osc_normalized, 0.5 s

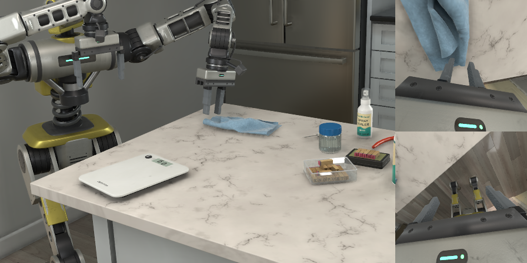R 341 -14 1093, 0 0 -100, 0 -100 0, 110. L 413 292 961, 3 -20 -98, 14 -97 20, 32. Camera 2022 -612 1523, -84 44 -32, 48 87 -5

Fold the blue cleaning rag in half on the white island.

[0.000, 0.000, 0.000, 0.000, 0.000, 0.000, -1.00, -0.014, -0.037, -0.131, 0.000, 0.000, 0.000, 0.41]
